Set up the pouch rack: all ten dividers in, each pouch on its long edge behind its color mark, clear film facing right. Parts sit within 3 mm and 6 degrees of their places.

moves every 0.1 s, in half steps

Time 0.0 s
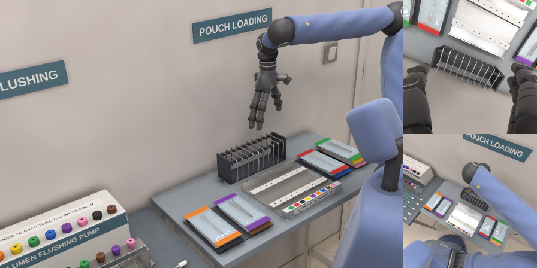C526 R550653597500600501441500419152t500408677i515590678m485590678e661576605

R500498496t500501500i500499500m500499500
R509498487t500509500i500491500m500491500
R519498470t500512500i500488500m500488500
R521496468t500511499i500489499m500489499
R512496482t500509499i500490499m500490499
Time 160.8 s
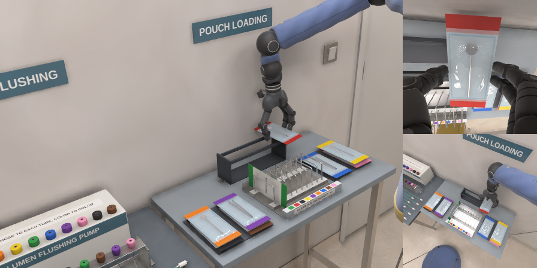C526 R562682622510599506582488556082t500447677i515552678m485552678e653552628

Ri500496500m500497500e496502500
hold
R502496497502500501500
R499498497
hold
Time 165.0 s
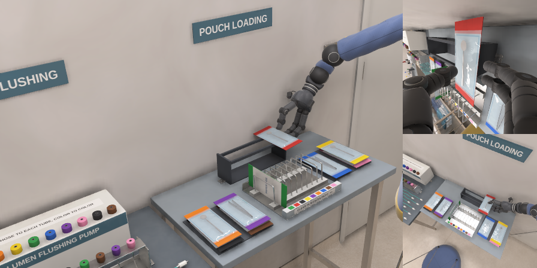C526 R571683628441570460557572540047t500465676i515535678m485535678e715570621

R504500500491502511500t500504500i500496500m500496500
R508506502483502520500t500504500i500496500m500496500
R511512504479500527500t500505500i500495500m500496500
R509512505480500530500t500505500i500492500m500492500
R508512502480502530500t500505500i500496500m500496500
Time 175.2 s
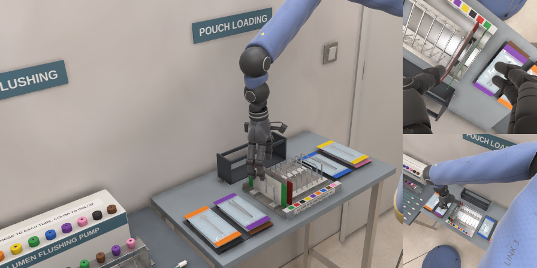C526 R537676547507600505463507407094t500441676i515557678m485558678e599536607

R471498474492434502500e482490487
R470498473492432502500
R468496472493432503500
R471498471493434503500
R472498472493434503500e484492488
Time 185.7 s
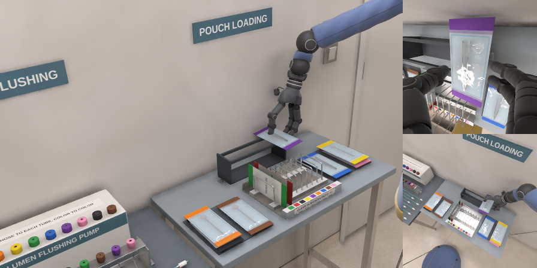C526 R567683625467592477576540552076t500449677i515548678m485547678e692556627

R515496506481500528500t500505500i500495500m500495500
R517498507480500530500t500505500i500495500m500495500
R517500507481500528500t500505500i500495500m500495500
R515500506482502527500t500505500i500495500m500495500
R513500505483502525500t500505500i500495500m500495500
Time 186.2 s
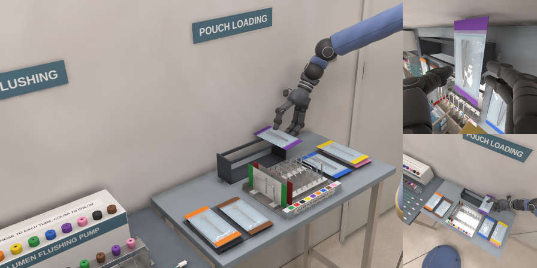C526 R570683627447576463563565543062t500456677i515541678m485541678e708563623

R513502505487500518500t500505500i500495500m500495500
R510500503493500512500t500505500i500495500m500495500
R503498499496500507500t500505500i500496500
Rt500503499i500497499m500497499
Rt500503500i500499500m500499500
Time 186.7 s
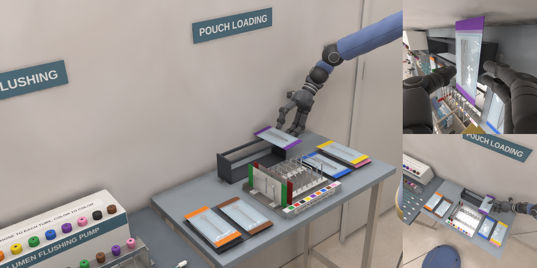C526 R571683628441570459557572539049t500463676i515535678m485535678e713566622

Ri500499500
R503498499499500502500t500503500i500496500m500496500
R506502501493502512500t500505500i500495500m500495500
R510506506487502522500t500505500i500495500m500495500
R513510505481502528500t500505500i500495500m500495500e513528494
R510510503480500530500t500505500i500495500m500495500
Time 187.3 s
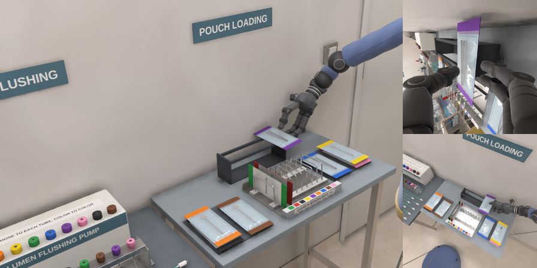C526 R573684629432558454548582532038t500469677i515529678m485530678e716570620

R506510501480500530500t500505500i500495500m500495500
R504510500480500530500t500508500i500495500m500495500
R501508498480502530500t500505500i500495500m500495500
R500508496480502530500t500505500i500495500m500495500
R500506493482500526500t500505500i500495500m500495500
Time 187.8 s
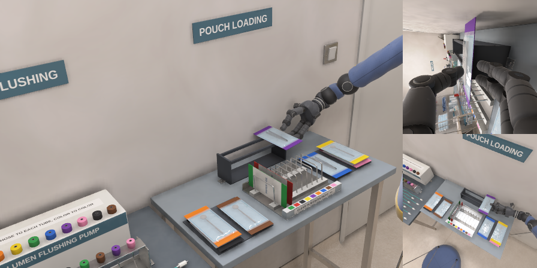C526 R573687630421530446524596517022t500477676i515522678m485522678e715582620

R499504495485500521500t500505500i500495500m500495500e479558497
R499502495488502516500t500505500i500495500m500495500
R499500495493502512500t500501500i500499500m500499500
Rt500504499i500497499m500497499
R500496496t500505500i500495500m500495500
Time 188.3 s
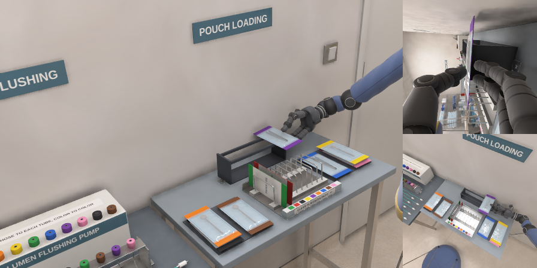C526 R573687629418515445512599509011t500483676i515517678m485517678e712591619

R500496496499500502500
Rt500504500m500496500
Rt500504500i500495500m500495500
Rt500499500i500495500m500495500
Rt500499500i500495500m500499500
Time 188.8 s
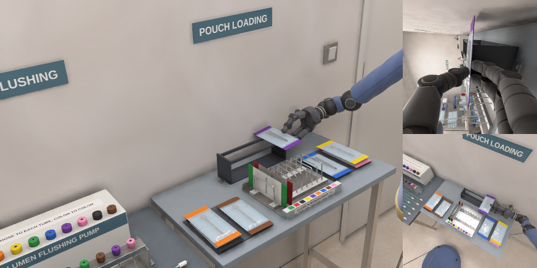C526 R573687629418514445511599508001t500488677i515511679m485511679e712591619

R499492497501500498500t500503499i500499499m500499499
R500478496503500495500t500508497i500498498m500498498
R501462491506500490500m500497498
R503450488506502482500i500496498m500496498
R500444484499504474500
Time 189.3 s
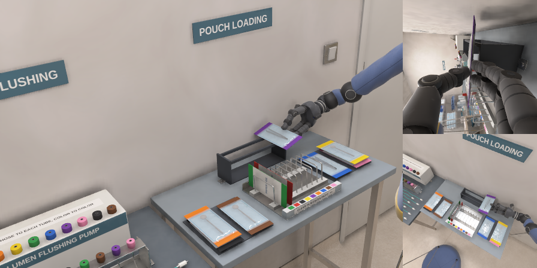C526 R573682628419521446518598511000t500490676i515511678m485511678e716583619

R501442479490506466500m500496499
R498442471482510459500
R497442466479516453500
R496442460475520448500
R495442453472524446500
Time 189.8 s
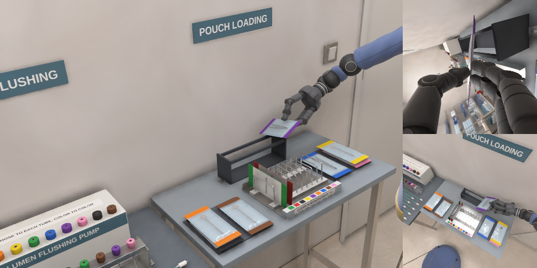C526 R572668621424542450553584490000t500490676i515510678m485510678e727571616

R494446448471528443500
R490450443471534443500e504472500
R487454439472538441500
R484456433470544440500
R485462428470548440500
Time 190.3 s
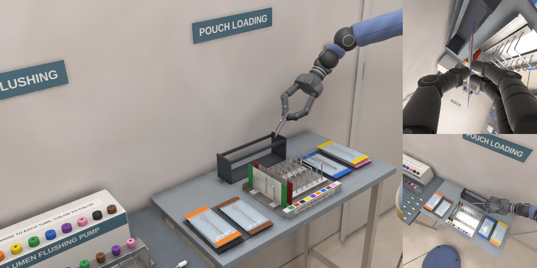C526 R570657607437565458576541449000t500490676i515510678m485510678e728564616

R486468429474552443500
R486474429477554445500
R485480428479556448500
R484484433483558450500e422476526
R485490435484560453500e413470525
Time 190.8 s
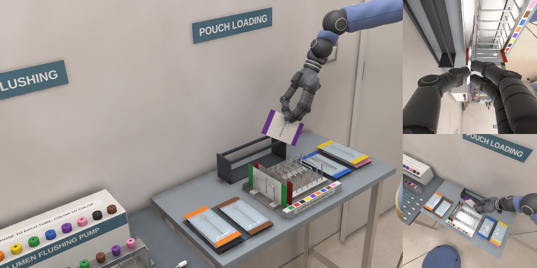C526 R567652589454584470547495412000t500490676i515510678m485510678e714560621

R486494438487562455500
R486500441489564456500
R486504445491564460500
R486508450495566462500
R487510455498566464500e384476511
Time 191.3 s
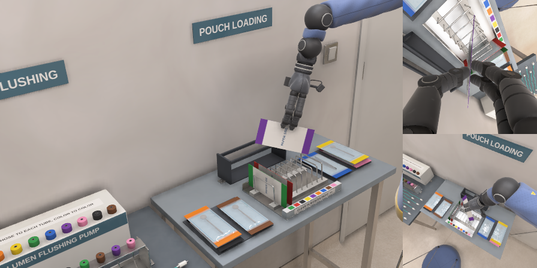C526 R564653576473595483486478403000t500490676i515510678m485510678e687554627

R489512459502564466500
R490516466504562470500
R491520472506560474500e394480495
R493520477506554478500e400458487
R494516483508550482500e408440483
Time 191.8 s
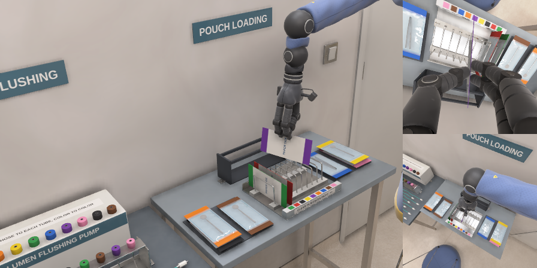C526 R561658569492600495434491426000t500490676i515510678m485510678e657546627

R495516488509544485500e422448482
R497512493507532488500
R499504497504516493500
hold
R502498497
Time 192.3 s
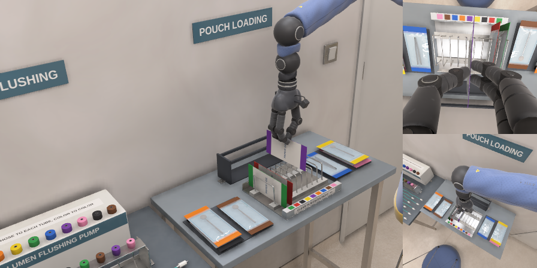C526 R561661568500600501417500444000t500490676i515510678m485510678e644539625

R502498497500500500500
R501504491502500497500e486494496
R500516481506500490500e445480486
R500530477510500487500e423476477
R499544483508500491500e441504486
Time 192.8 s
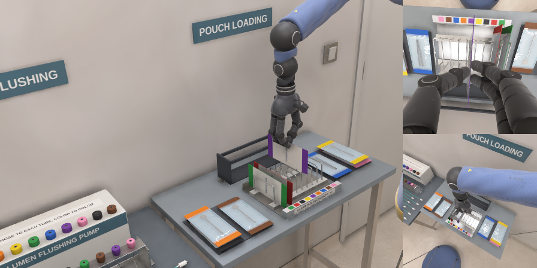C526 R561665565505600504418507444000t500490676i515510678m485510678e634535622

R503554490503500495500e468530495
R508550498501500498500
R509546501
R506536501
R503526499
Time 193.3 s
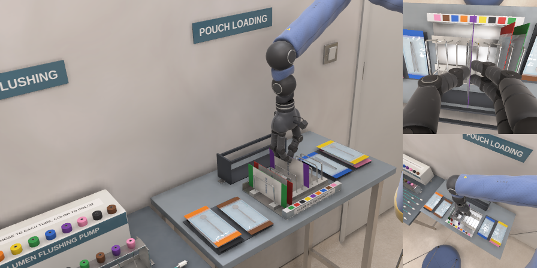C526 R562678565508600505418510444000t500490676i515510678m485510678e628543621

R500510496
hold
hold
hold
R501506498
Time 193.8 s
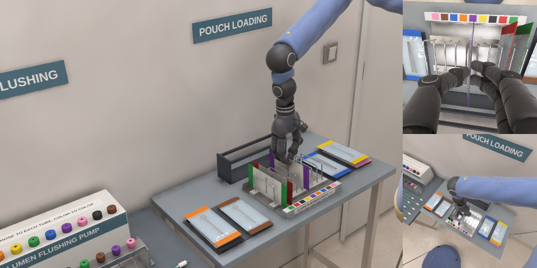C526 R562680565508600506418510444000t500490676i515510678m485510678e628544622

R501514498
R503518499
R503518499
R504516498e502512501
R504514498e502510501
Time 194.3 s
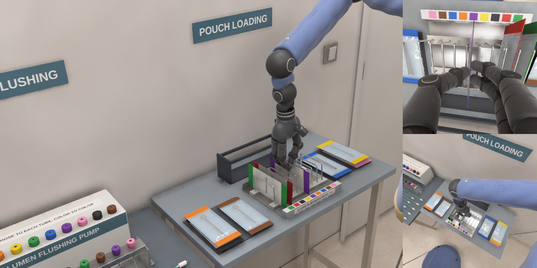C526 R563685565508600505418510444000t500490676i515510678m485510678e628547622

R503508499e505506503
Rt500503499i500497499
Rt500501500i500499500m500499500
R500498496t500499500i500501500m500501500
Rt500498500i500502500m500502500
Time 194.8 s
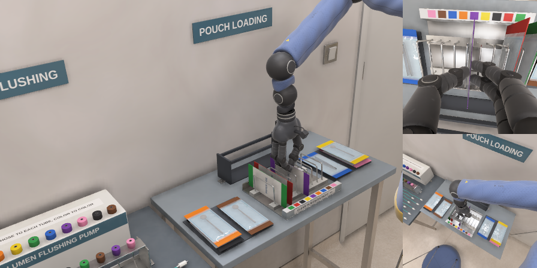C526 R563686566508600506418509444000t500489676i515511678m485511678e628548622

hold
hold
hold
Rt500499500
hold
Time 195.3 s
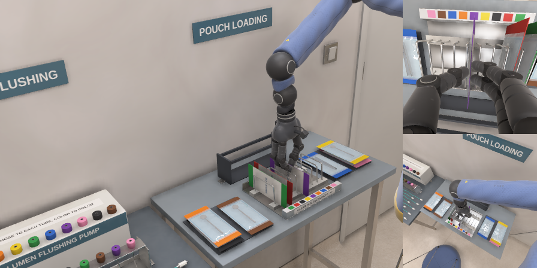C526 R563686566508600505418510444003t500487676i515513678m485512678e627548622

Rt500499500m500501500
Rt500499500
hold
R501488498
R499478497t500495500i500505500m500504500
R499462495500494500500t500487500i500513500m500513500
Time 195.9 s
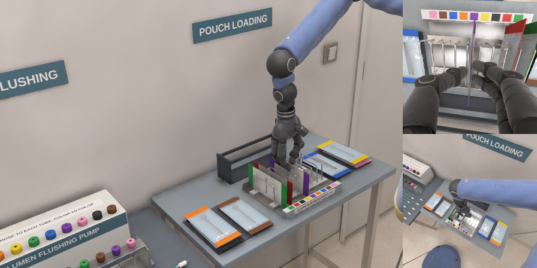C526 R563683566508600505418509444009t500483676i515515678m485515678e628547622

R495452492497486501500t500480500i500521500m500520500
R476458479497478501500t500475500i500526500m500526500
R456474465497470501500t500473500i500528500m500528500e454482480
R443488455497460498500t500474500i500527500m500527500
R440494453496452500500i500518500
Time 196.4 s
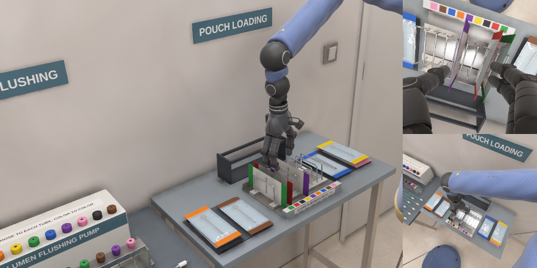C526 R553676558506600505436508423083t500446677i515552678m485552678e621541619

R441498454495442501500
R445498456495438501500e445496475
R443496455495434501500e447492476
R441496454495434501500e448494474
R442498452495434501500e449496472
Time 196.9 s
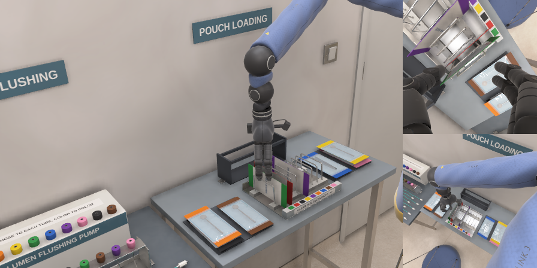C526 R538676547504600503489503401094t500441677i515557678m485558678e605539611

R441498454495436504500e452496471
R443496455495436504500e453492470
R443496455495434504500
R443498455496434502500
R441498454498436503500
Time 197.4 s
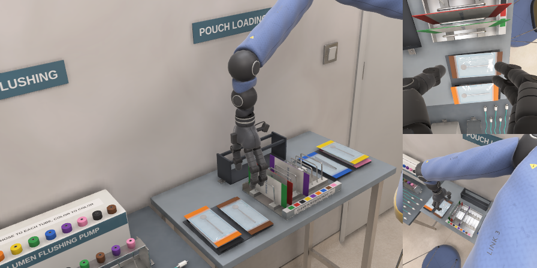C526 R522676536501600500547500412094t500441677i515557678m485558678e590537602

R442498452498434503500e447492457
R441496454499434502500e448486455
R443496455499436502500e449488453
R443498455499436502500e450488452
R443500455499434502500e447490445
